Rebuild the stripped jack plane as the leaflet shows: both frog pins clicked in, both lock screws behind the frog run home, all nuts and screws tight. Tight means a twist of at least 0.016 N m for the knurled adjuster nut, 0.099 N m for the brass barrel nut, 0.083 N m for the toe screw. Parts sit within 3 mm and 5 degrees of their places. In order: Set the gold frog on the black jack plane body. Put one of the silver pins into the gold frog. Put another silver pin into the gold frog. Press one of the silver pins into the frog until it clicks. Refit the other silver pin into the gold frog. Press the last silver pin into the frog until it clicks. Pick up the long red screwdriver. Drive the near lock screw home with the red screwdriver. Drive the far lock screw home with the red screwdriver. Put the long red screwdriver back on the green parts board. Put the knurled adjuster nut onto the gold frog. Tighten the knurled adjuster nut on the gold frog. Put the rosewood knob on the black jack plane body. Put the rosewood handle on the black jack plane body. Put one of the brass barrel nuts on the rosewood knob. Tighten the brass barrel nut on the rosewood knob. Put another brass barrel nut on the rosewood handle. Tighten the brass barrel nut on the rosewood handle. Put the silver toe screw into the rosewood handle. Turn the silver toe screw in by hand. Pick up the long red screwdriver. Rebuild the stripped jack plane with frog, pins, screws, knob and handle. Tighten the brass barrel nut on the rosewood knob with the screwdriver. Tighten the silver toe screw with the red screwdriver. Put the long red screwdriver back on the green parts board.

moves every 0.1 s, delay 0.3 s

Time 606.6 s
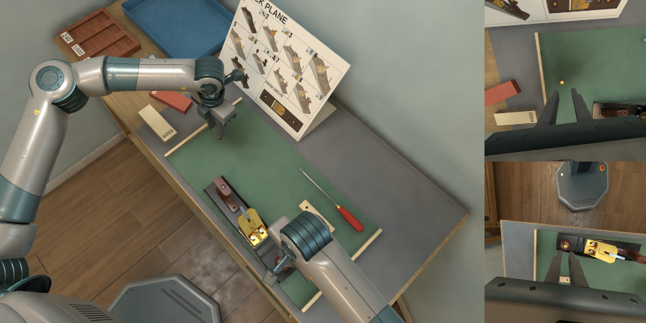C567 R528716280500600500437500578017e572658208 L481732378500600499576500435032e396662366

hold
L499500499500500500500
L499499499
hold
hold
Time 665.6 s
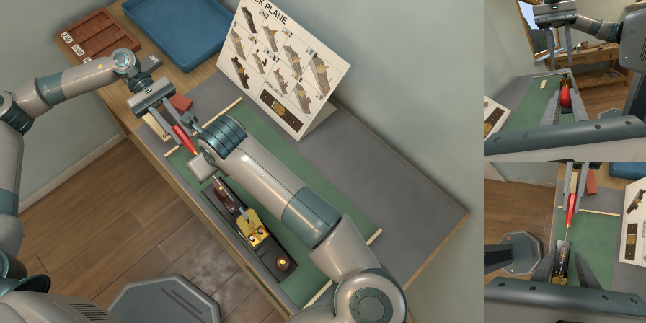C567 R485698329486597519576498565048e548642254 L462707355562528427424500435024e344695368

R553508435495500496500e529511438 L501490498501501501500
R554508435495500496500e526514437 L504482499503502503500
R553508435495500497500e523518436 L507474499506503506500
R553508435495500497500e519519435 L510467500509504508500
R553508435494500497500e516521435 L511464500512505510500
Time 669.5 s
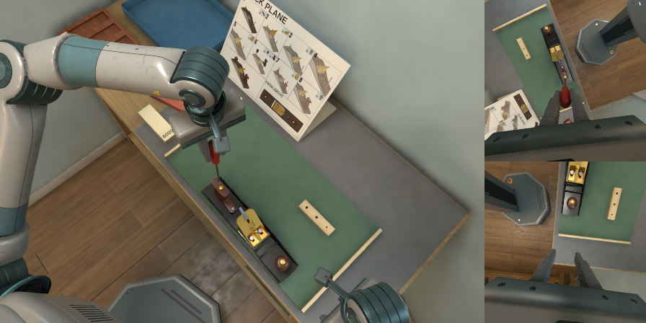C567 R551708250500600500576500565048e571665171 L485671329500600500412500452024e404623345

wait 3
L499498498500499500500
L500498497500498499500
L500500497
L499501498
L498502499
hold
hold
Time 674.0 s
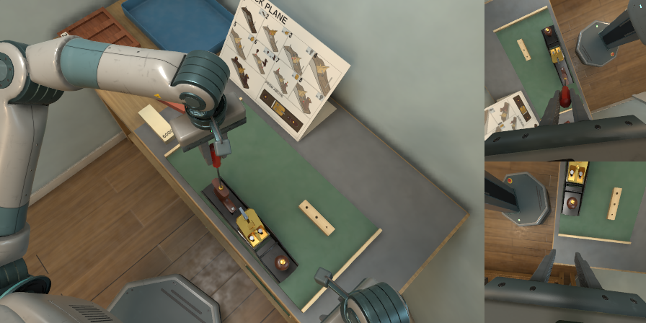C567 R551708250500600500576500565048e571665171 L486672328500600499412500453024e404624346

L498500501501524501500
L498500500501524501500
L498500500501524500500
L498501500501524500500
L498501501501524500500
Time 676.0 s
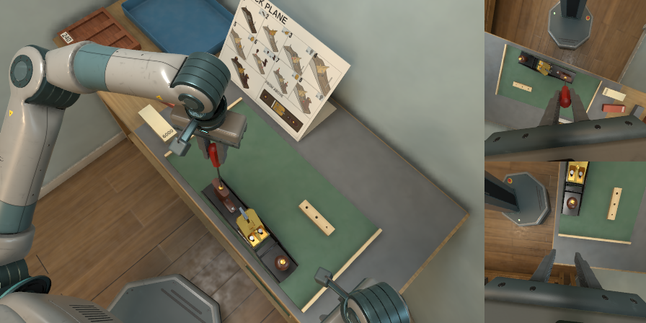C567 R551708250500600500576500565048e571665171 L486672328500600500405500532024e407632350

L532488454499472497500e524473465
L536496449498468496500e530481466
L537499448497466496500e531485466
L537500447496464496500e531487465
L536499447496463496500e531488463
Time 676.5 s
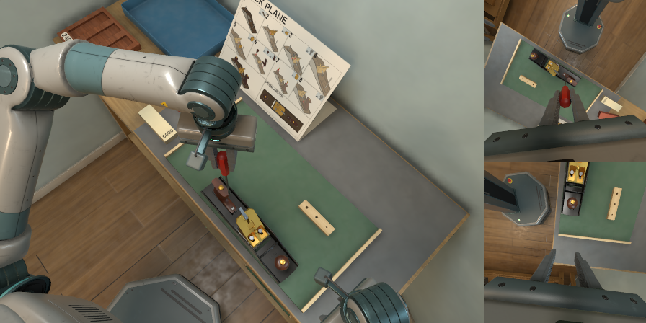C567 R551708250500600500576500565048e571665171 L492666318502600500401502511024e411619339

L536499446496463497500
L536501448495463497500
L530512456495465497500
L523524468495467497500
L513533482495472497500
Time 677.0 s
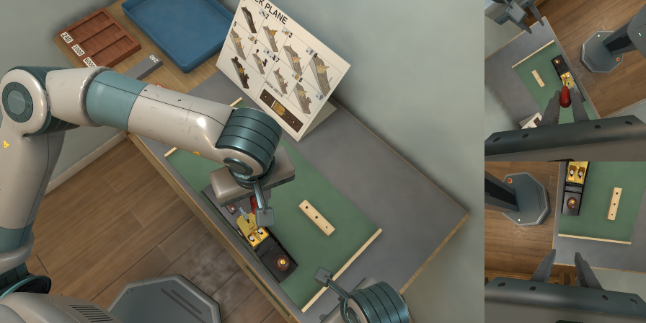C567 R551708250500600500576500565048e571665172 L509666297507600498409505460024e424613324

L505535493496476498500
L501528498497484498500
L499520499498491499500
L499510499
hold
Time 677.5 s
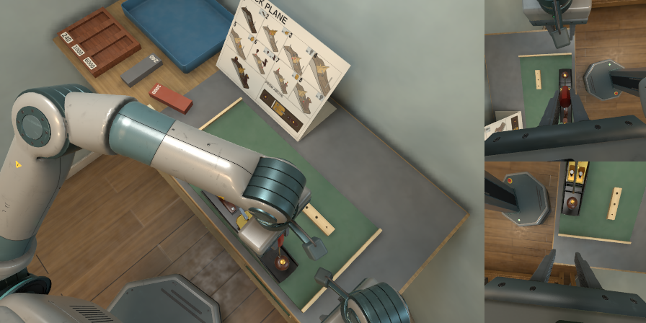C567 R551708250500600500576500565048e571665172 L518676284512599495436504423024e430613317

hold
hold
hold
hold
hold
hold
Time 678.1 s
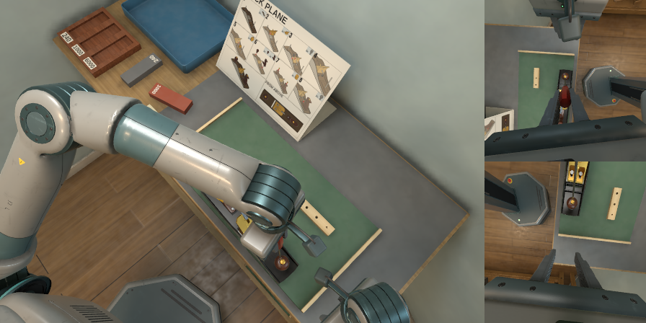C567 R551708250500600500576500565048e571665172 L519681284513599494442503419024e430614318

hold
L502499497500497500500
L504499495499494500500
L504500495
L502501497
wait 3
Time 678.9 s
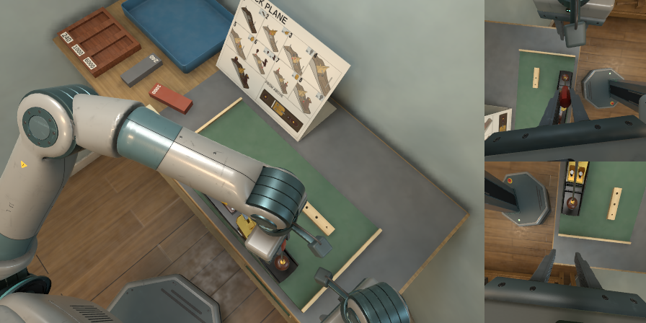C567 R551708250500600500576500565048e571665172 L520681283513599494446502416024e431614317

hold
hold
L498500500
hold
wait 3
L498499499
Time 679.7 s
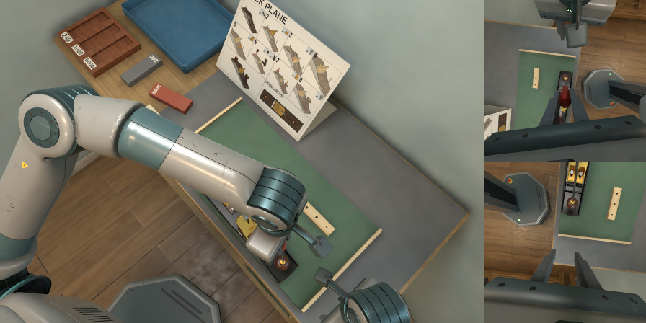C567 R551708250500600500576500565048e571665172 L520682283513599494446502416024e432614317

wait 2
L498499500
hold
L497500501
L496499501
L496499501
L496499501
hold
L498500500
L500500499
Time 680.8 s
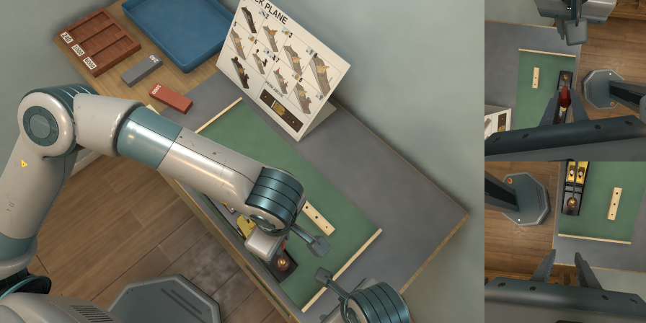C567 R551708250500600500576500565048e571665172 L520682283513599494446502416024e431614318

hold
L501500498
L500500498500500500500
hold
L499500499
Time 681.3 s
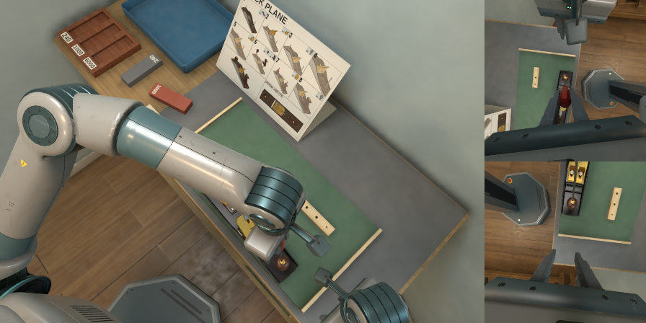C567 R551708250500600500576500565048e571665172 L520682283513599494446502416024e431614317

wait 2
L500500499
L501499498499500499500
L502499498
L502499498
L501499498
hold
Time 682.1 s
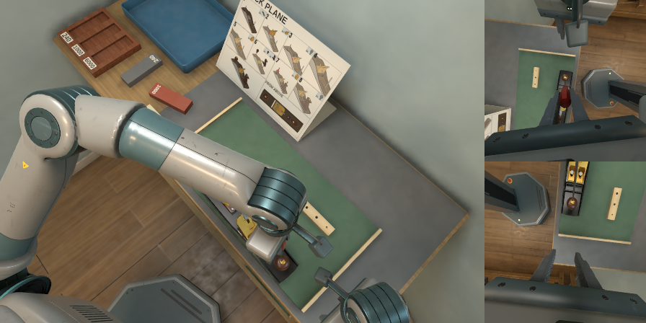C567 R551708250500600500576500565048e571665172 L520682283512599494446502416024e432614317

hold
L497500500
L495500502
L494500503
L493500503
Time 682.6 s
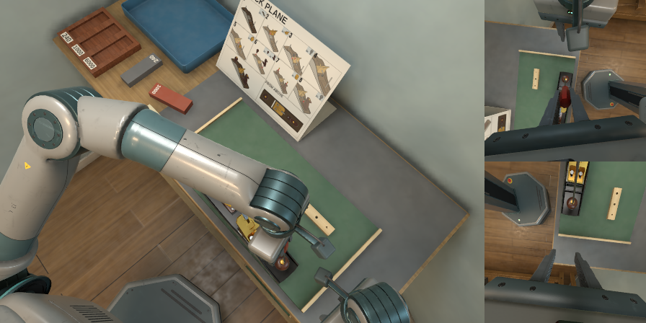C567 R551708250500600500576500565048e571665172 L521682282513599494446502416024e433615317

L494500503
L494500502
L495500502
L497500500
L499499499
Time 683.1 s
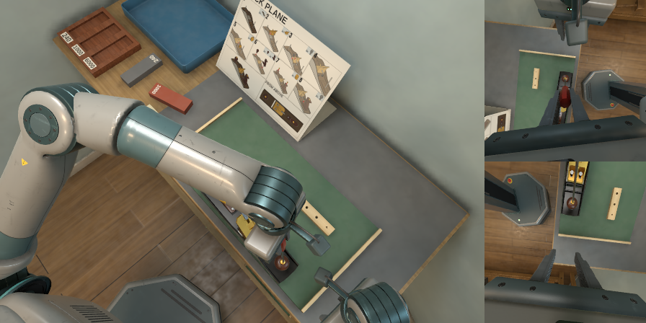C567 R551708250500600500576500565048e571665172 L520682283514599493446502416024e431614318

L500499498
L501499498
L501499498
hold
hold
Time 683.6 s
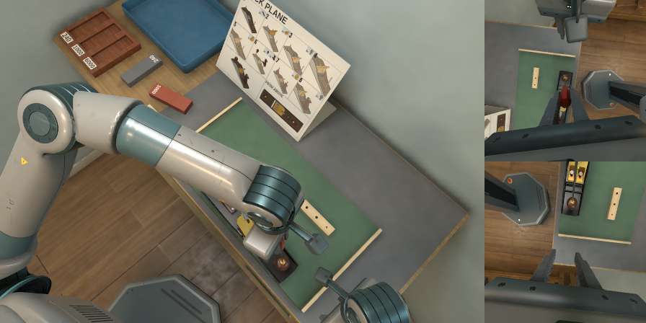C567 R551708250500600500576500565048e571665172 L520683283513599493446502416024e431615318

hold
L499500499500502499500
L499500499501508499500
L499501499502515498500
L499502500503521498500
L499501500503523498500
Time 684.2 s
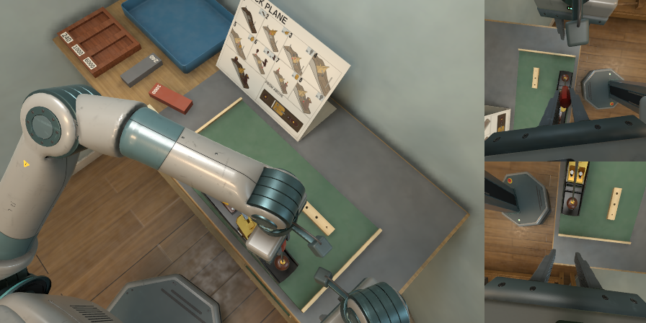C567 R551708250500600500576500565048e571665172 L520683283513599494446502416024e432615318

L499501500503524498500
L499501500503524498500
L499501500503524498500
L499501500503524498500
L499501500503524498500
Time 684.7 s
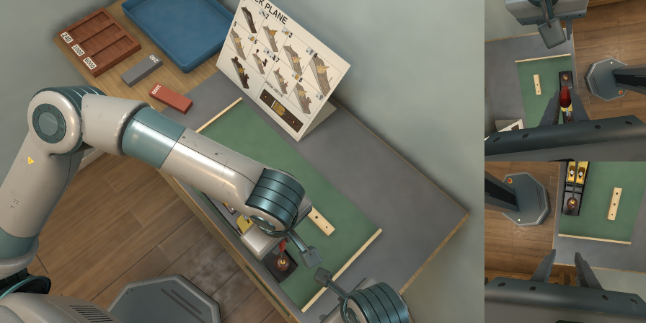C567 R551708250500600500576500565048e571665172 L520683283513599494426506433024e433617320

L499501500503524498500
L499500500502524498500
L499500500502524498500
L499501500502524498500
L499501500503524498500
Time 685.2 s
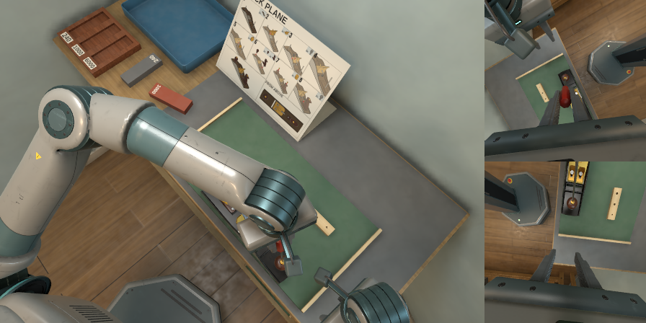C567 R551708250500600500576500565048e571665172 L520683283513599495408510463024e434621322

L499500500503525498500
L499500500503525498500
L499501500503524498500
L499501500503524498500
L499500500503524498500
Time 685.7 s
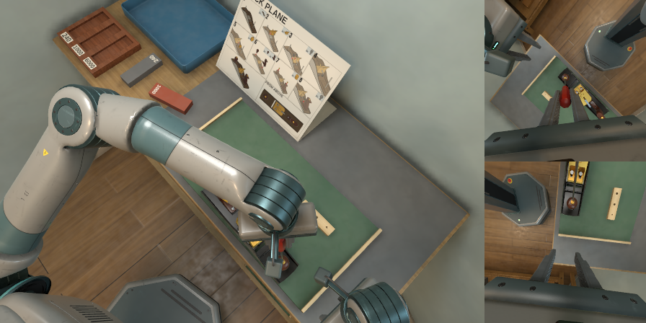C567 R551708250500600500576500565048e571665172 L520683283513599494401513496024e436625325

L499500500503524498500
L500501500503524498500
L499501499503524498500
L499500499503524498500
L499500500503524498500
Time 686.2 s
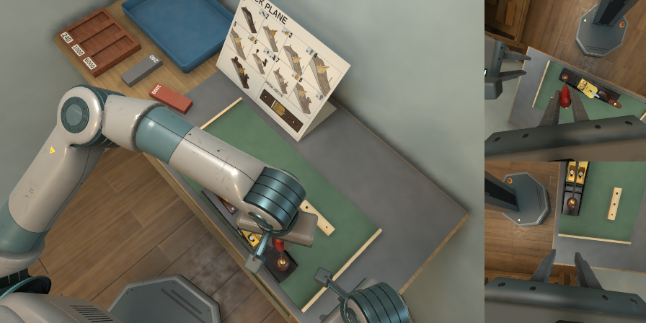C567 R551708250500600500576500565048e571665172 L520683283513599494406514531024e437628326

L500501500503524498500
L500501500503524498500
L499501499503524498500
L499500499503524498500
L499501499503524498500
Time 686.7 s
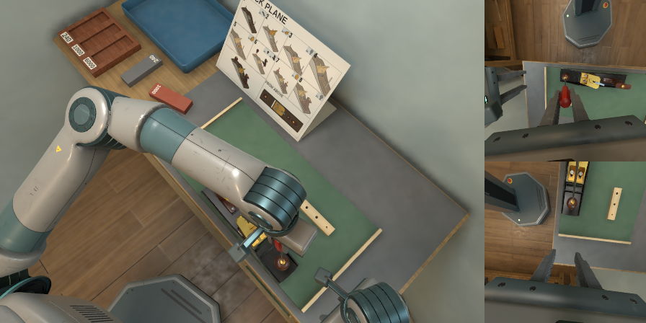C567 R551708250500600500576500565048e571665172 L521683283513599494422513561024e439631327

L499501500503524498500
L499501500503524498500
L499500500503525498500
L499500499503525498500
L499501499503524498500
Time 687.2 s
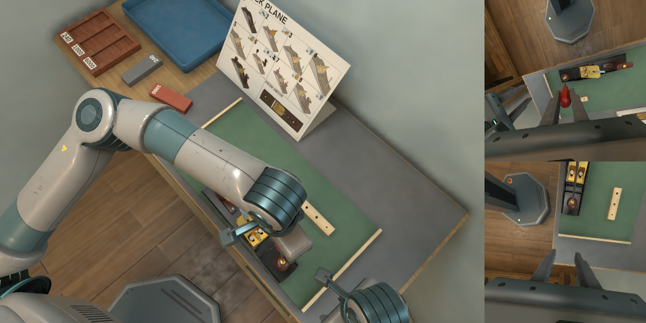C567 R551708250500600500576500565048e571665172 L521683283513599494448512585024e440634328

L499501499503524498500
L499500499503524498500
L499500499503524498500
L499501499503523498500
L499501500502517498500
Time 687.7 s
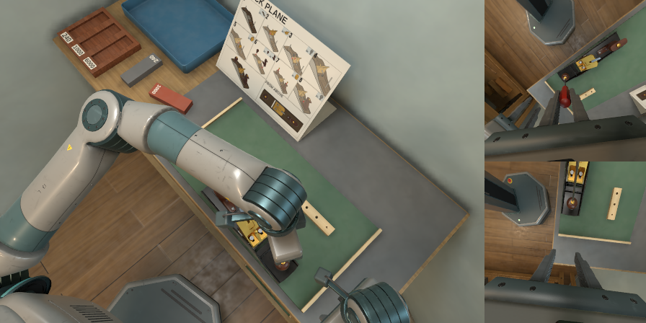C567 R551708250500600500576500565048e571665172 L521683283513599494480508598024e441637329

hold
hold
hold
hold
hold
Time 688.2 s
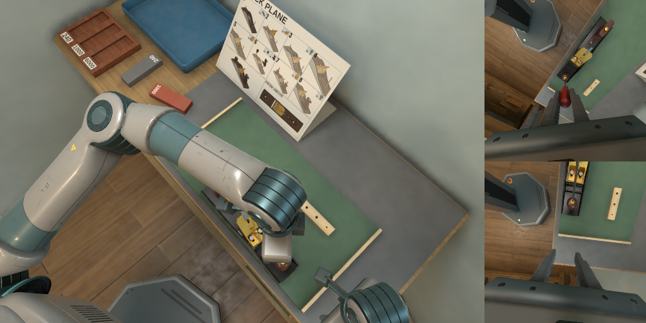C567 R551708250500600500576500565048e571665172 L521683283513599494508505600024e442639330

L499500499
hold
L499499499
hold
L499498500
hold
L499497500
hold
L498497500499498499500
L498497500499492500500
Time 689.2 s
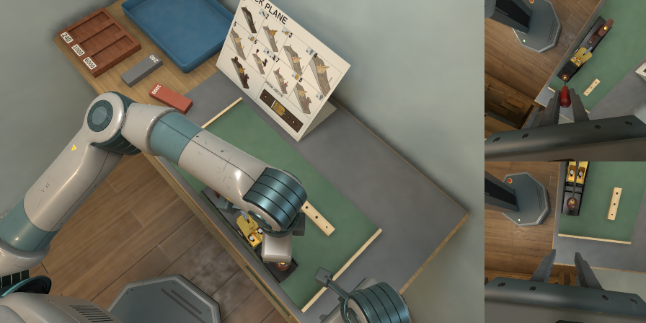C567 R551708250500600500576500565048e571665172 L521683283513599494509505600024e442639330

L498497500498484500500
L498497500497475501500
L498497500496468501500
L498497500495463502500
L498498500494459503500
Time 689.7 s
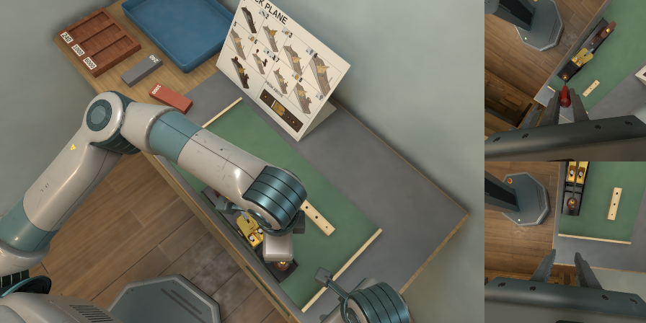C567 R551708250500600500576500565048e571665172 L521682283513599494501506600024e442639330

L497498500493455503500e496488496
L497499500493452503500
L496498500493450503500
L496499500493448503500
L496498500493446503500
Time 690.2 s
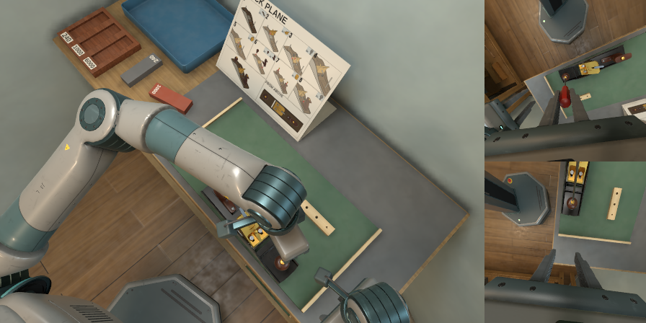C567 R551708250500600500576500565048e571665172 L521682283513599494450512586024e440635329

L497499500493445503500
L496498500493444503500e493483492
L496499499492444503500e493482491
L496498500493444503500
L497498499493445503500
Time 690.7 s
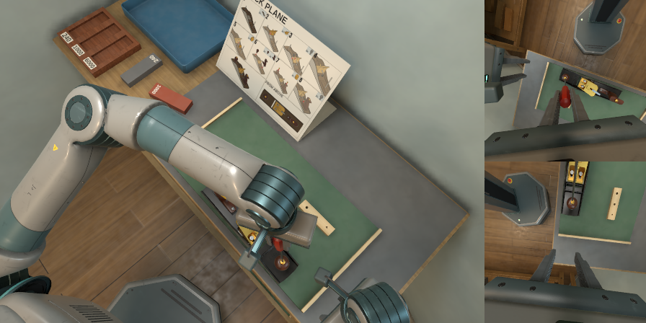C567 R551708250500600500576500565048e571665172 L520682283513599494405514527024e437629327

L497498499493446503500
L497499499493448503500
L497499500493451503500
L497498500494453502500e495485488
L497498500494457502500
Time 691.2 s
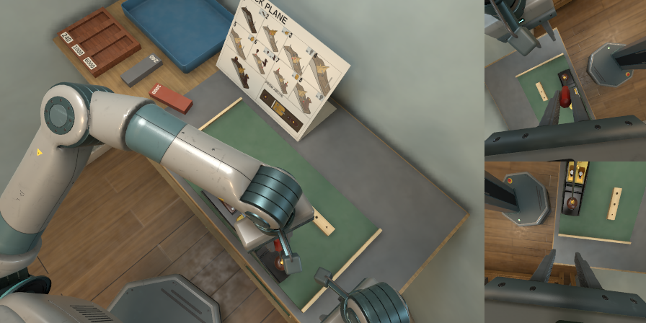C567 R551708250500600500576500565048e571665172 L519681283513599494414508449024e433621324

L497498499495460502500
L497499499495465502500
L498499500496470502500
L498499500498480501500
hold
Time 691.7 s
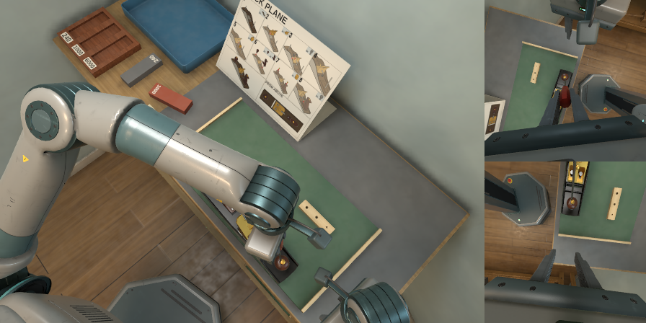C567 R551708250500600500576500565048e571665172 L518681283513599494464499407024e431615319

hold
L498499499500499500500
hold
hold
hold
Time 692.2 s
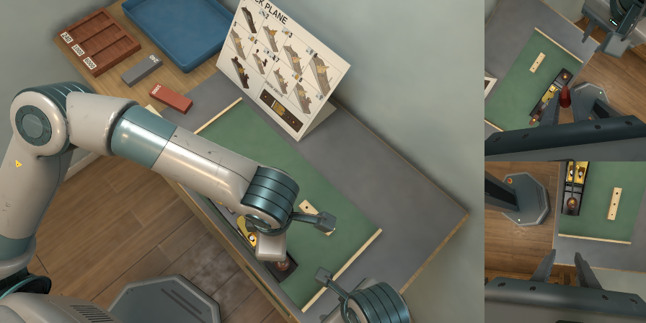C567 R551708250500600500576500565048e571665172 L518681283513599494491495400024e430612317

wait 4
L503497500498488501500e504498493
L506497500497478501500
L506498500497479501500
L503500499
L500501499
hold
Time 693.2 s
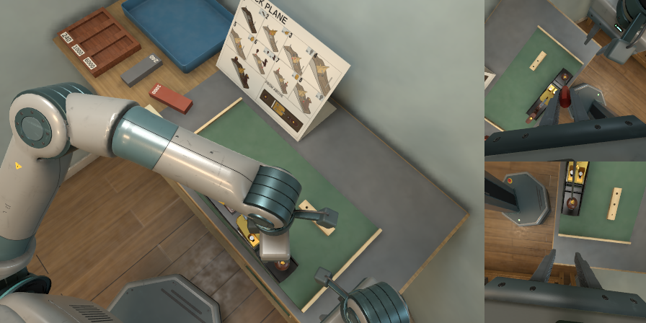C567 R551708250500600500576500565048e571665172 L519681283513599494502494400024e430612315

hold
hold
hold
hold
L499500500500499500500
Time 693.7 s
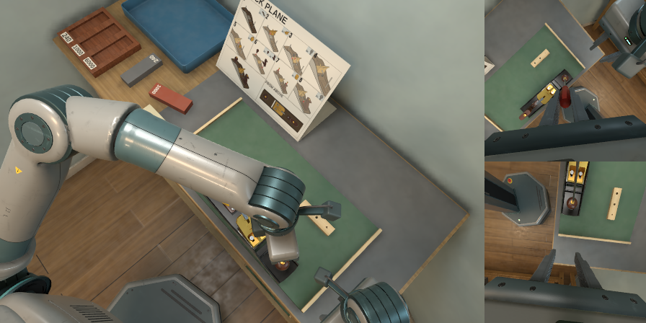C567 R551708250500600500576500565048e571665172 L521682283513599494513492401024e431611314

hold
hold
L498500500
hold
hold
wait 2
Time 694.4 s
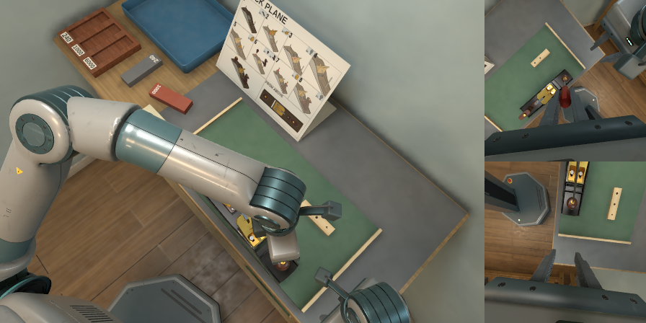C567 R551708250500600500576500565048e571665172 L521682283513599494514492401024e431611314

L498499499501501500500
L497499499
L496500499
L495500499
hold
L496500499
hold
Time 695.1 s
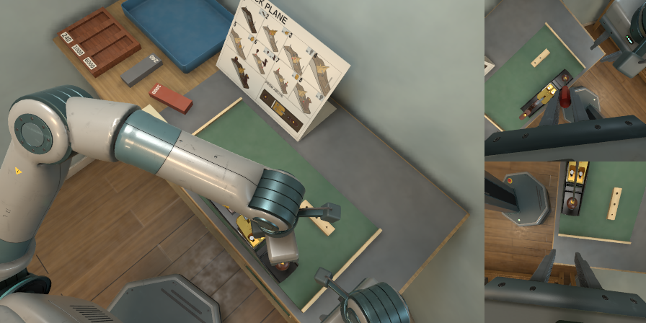C567 R551708250500600500576500565048e571665172 L520682283513599495513493401024e431611314

L499499499
L500499500
L501499500
hold
hold
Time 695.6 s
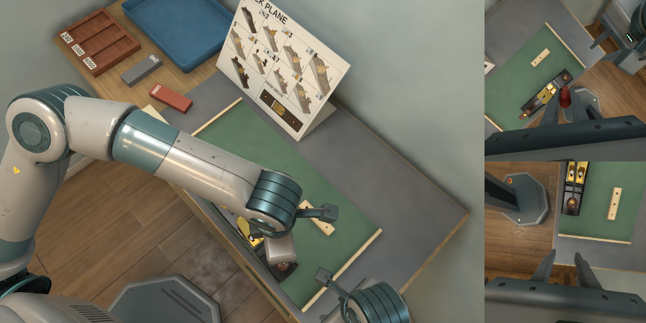C567 R551708250500600500576500565048e571665172 L520683282513599495513493401024e430611314

hold
L498499500500501499500
L498500500501508499500
L499500500501515498500
L499500500502520498500
L499501500502523498500
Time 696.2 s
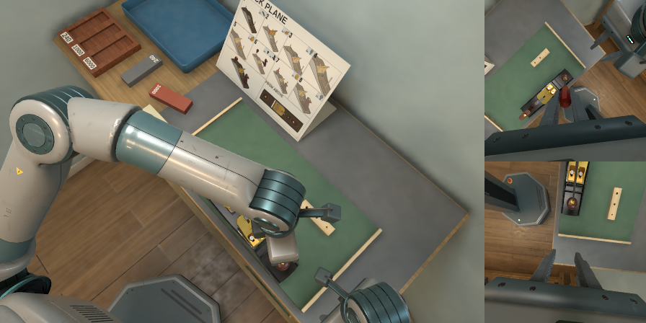C567 R551708250500600500576500565048e571665172 L520683283512599495513493401024e431611314

L499501499503524498500
L499501499503524498500
L499501499503524498500
L499501500502524498500
L499501500502524498500
